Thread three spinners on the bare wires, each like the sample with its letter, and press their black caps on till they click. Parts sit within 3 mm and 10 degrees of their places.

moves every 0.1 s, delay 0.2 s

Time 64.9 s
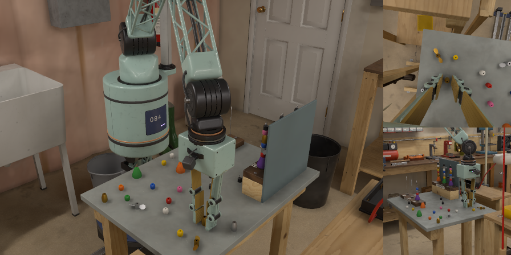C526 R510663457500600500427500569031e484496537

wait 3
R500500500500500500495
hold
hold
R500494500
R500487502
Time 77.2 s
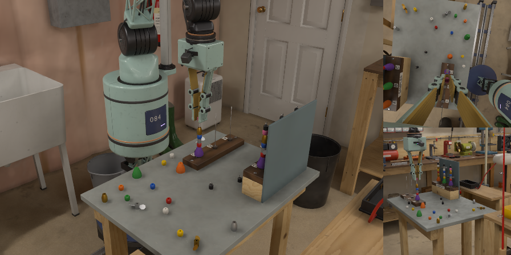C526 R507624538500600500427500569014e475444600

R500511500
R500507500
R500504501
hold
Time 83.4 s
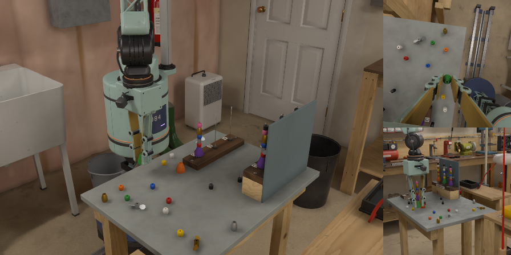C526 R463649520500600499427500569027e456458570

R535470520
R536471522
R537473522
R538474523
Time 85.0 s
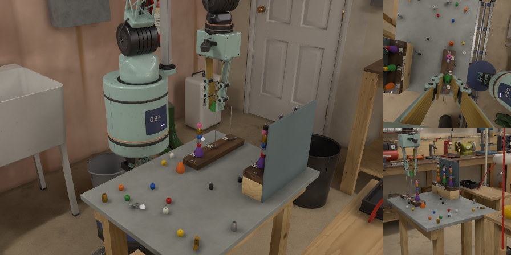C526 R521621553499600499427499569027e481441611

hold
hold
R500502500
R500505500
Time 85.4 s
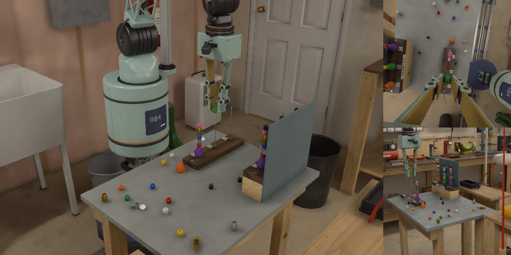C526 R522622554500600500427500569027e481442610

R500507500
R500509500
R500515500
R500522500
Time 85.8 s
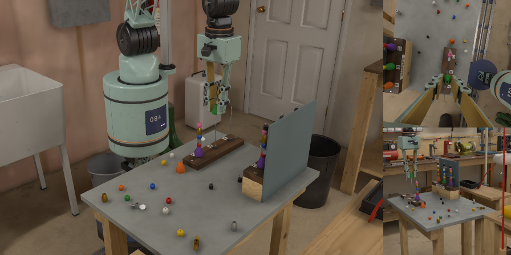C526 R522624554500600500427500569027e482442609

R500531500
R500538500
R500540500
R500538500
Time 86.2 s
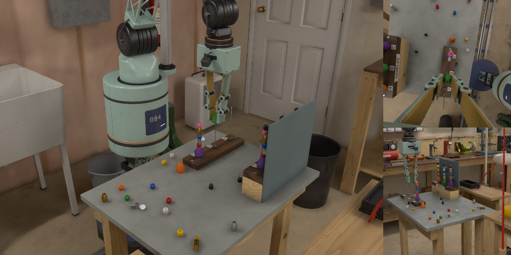C526 R521633554500600500427500569027e487447602

R500531500
R500525500
R500516501
R500510500
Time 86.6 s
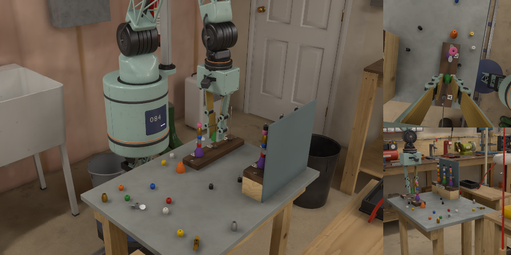C526 R522650554500600501427499569027e496456589

hold
hold
R500500500500500500497
R500500500
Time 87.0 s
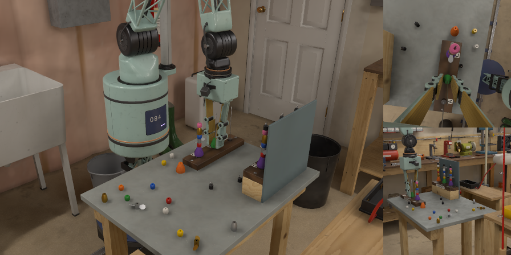C526 R522655554500600500427500569028e499459586

hold
hold
hold
R500500500500500500510
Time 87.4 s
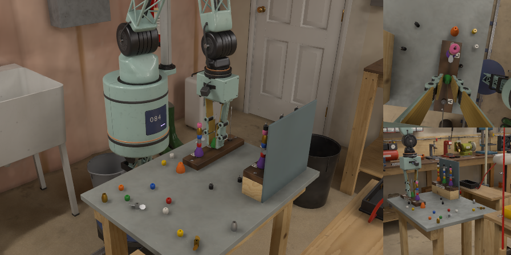C526 R522655554500600500427500569027e499459586

hold
hold
hold
hold
hold
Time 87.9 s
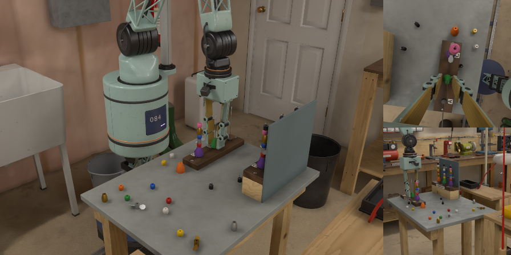C526 R522655554500600500427500569038e499459586

R500494500
R500487500
R500474501
R500464500
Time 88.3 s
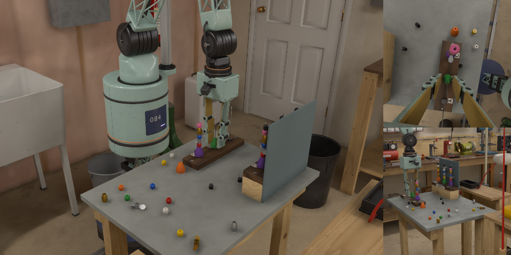C526 R522653554500600500427500569038e498459586

R500455500
R500452499
R498451498
R493453497
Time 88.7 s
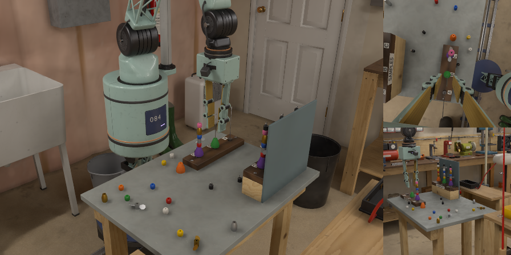C526 R522637554500600500427500569038e490449598

R485462493
R476473489
R466488484
R460501481
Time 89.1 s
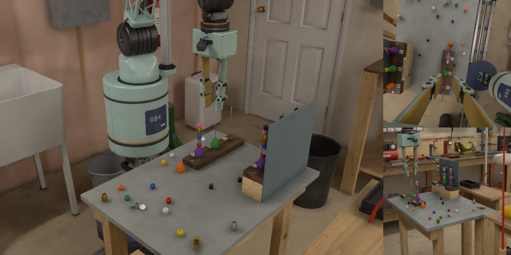C526 R517618552501600500427501568038e478440612

R458514480
R458522480
R461529482
R464533483
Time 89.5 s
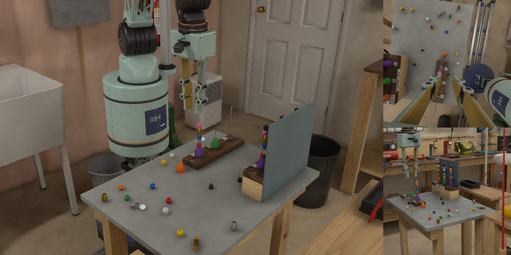C526 R500620544502600501427501568038e469440609

R468537484
R470539487
R476539490
R482537492
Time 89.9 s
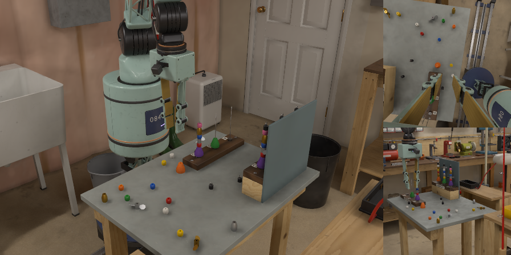C526 R485634537502600501427500569038e466446593

R488532495
R493526497
R497518499
R499511500
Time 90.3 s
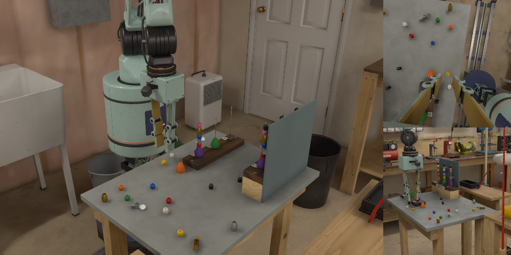C526 R478649534501600501427500569038e466454578

R499504500
R499501500
hold
hold
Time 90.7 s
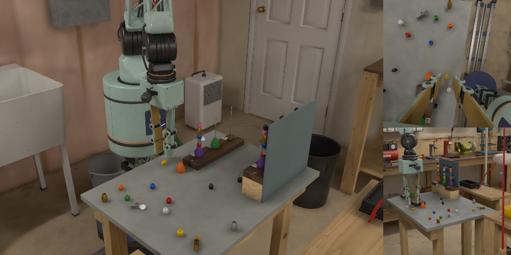C526 R477653534500600500427500569038e467458573

R500506500500500500492
R500512500
R500518500
R500520500
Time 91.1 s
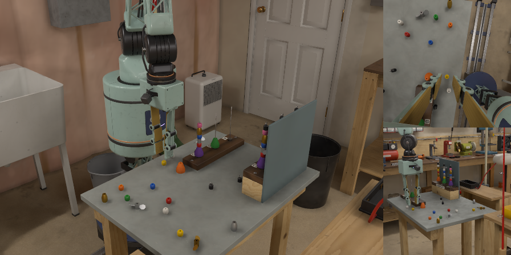C526 R477655534500600500427500569038e467458572

R501517500
R500510500
R500503500
R500501500
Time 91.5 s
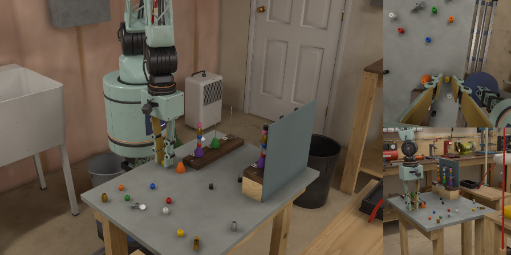C526 R477663534500600501427500569030e469464565

hold
hold
R500500500500500500482
hold
hold
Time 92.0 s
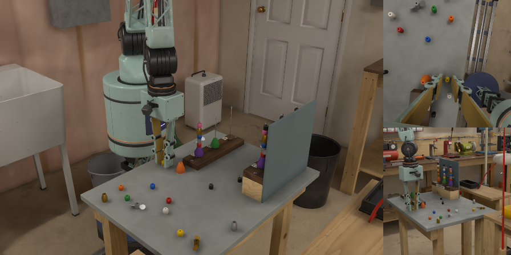C526 R477663534500600500427500569030e469465564

hold
hold
hold
hold
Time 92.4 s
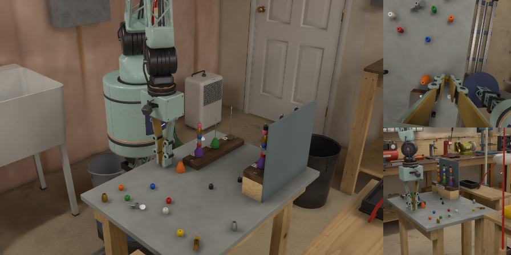C526 R477663534500600500427500569015e469465564

R500500500500500500495
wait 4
R500494500
R500486500
R501473501
R504463501
R509455504
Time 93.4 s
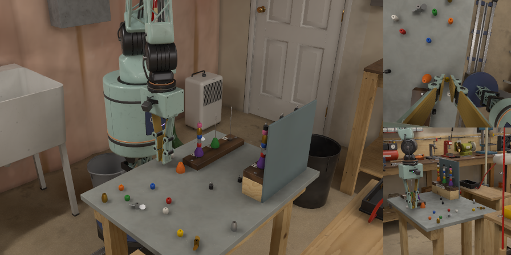C526 R477659534500600500427500569015e469463567

R514453506
R521455510
R527458512
R533465515
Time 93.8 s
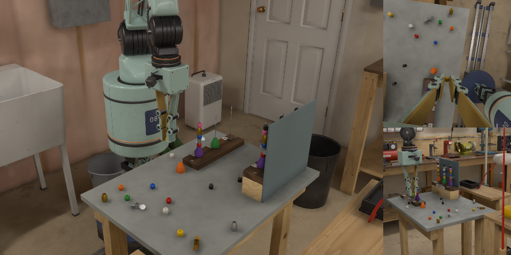C526 R482639536500600499427500569015e467450585

R538471518
R543478519
R545484520
R543491520
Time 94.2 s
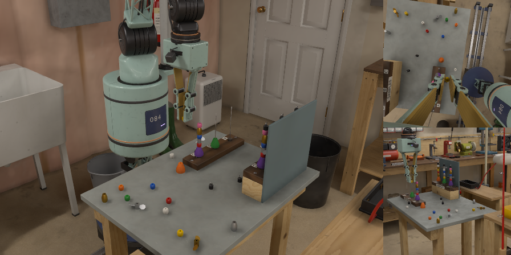C526 R497624543499600499427500569015e470442603

R539497519
R533502515
R526504511
R517505508
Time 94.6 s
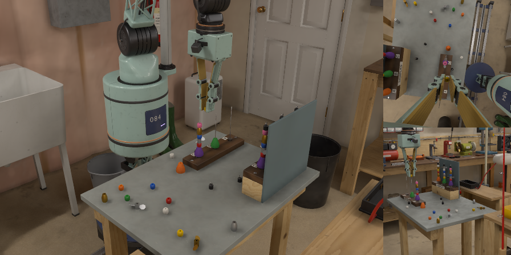C526 R515620551498600499427499569015e477441610

R509505505
R504503502
hold
hold
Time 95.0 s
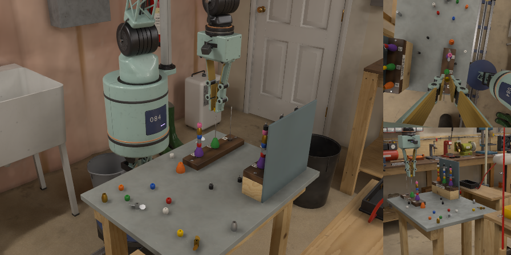C526 R521622554499600500427500569015e481442610

hold
R500503500
R500506500
R500507500
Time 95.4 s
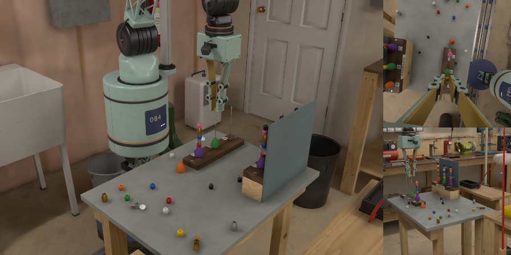C526 R522622554500600500427500569015e481442610

R500509500
R500516500
R501524500
R501531500
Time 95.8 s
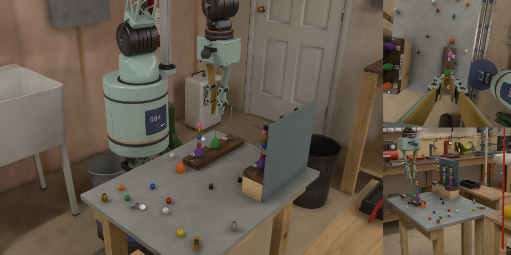C526 R522626554500600500427500569015e483443608

R500536500
R500534500
R499526500
R499516500
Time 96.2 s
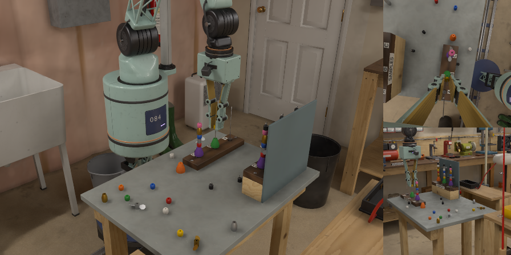C526 R522641554499600501427499569015e490449598

R500510500
hold
R500501500
hold
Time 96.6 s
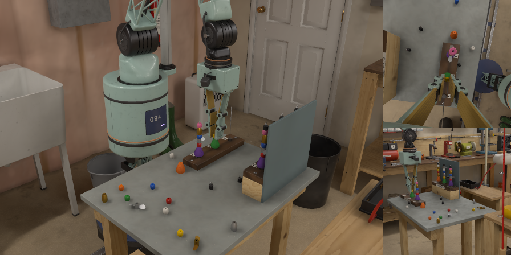C526 R522647554500600500427500569015e494454591

hold
R500500501500500500516
hold
R500500500
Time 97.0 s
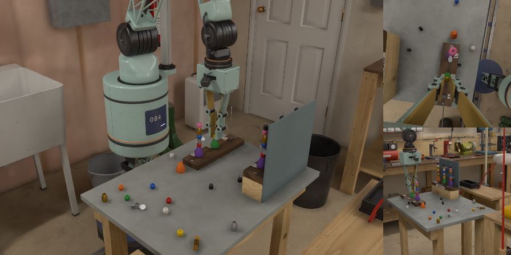C526 R522648554500600500427500569015e495454591

hold
hold
hold
R500494500
R500486500
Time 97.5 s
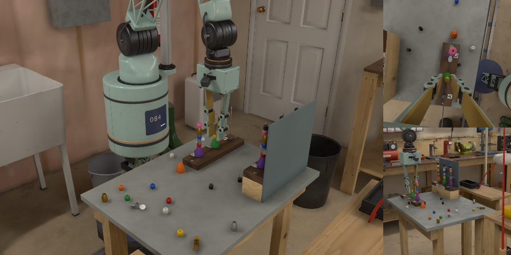C526 R522648554500600500427500569031e495454591

R500474500
R500464500
R500455499
R501452496
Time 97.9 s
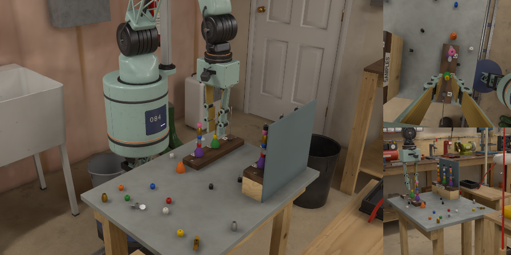C526 R522641554500600500427500569031e491451596

R501455488
R502462477
R503474465
R504486456
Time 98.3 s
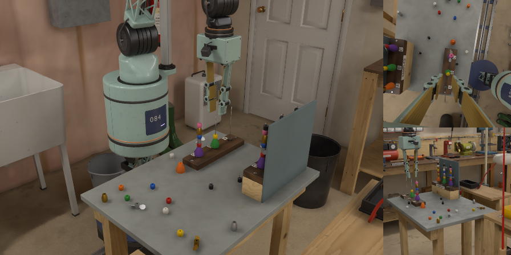C526 R522621552500600499427501568031e481442610

R504499451
R504507449
R504513449
R503517449
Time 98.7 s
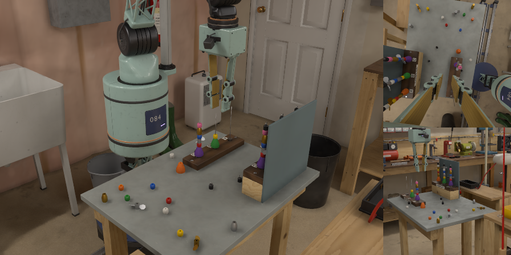C526 R523613534500600501427499569031e480444603

R503520451
R503522452
R504524452
R503525453
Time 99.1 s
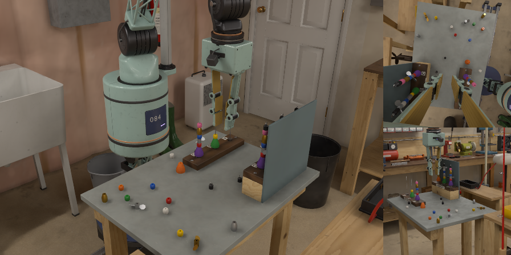C526 R524620513500600502427498569031e484454586

R503526454
R504526454
R504527454
R503528455
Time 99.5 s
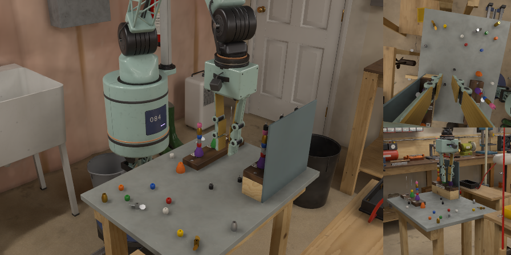C526 R526630492500600503427498569031e488466569

R503528456
R503528456
R502526458
R502524462
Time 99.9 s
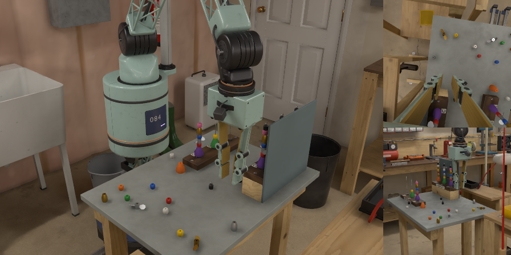C526 R527641473500600503427498568031e491481554

R503519470
R502515476
R501510484
R500506490
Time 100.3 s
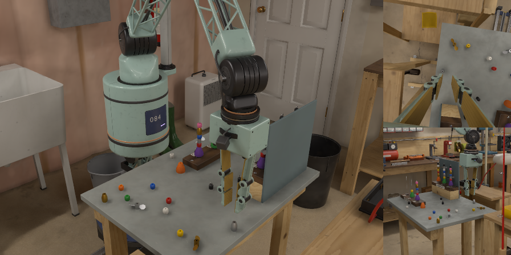C526 R528650456500600502427498569031e493495542

R500503495
hold
hold
hold
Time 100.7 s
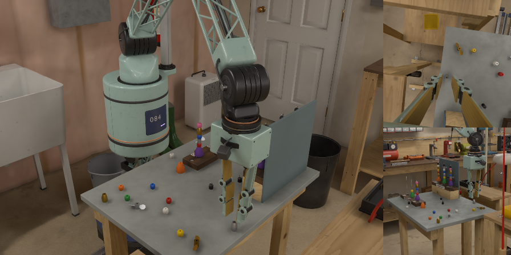C526 R529653451500600501427499568031e493499539

R500506500
R500512501
R500519500
R500520500
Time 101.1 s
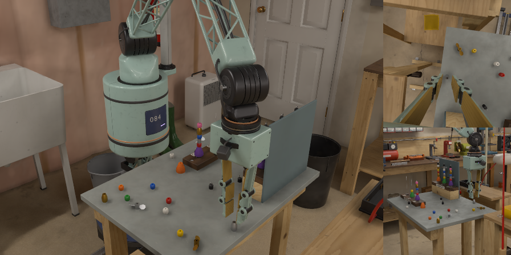C526 R529654451500600500427500569031e493499539

R500516500
R500510501
R500504500
hold
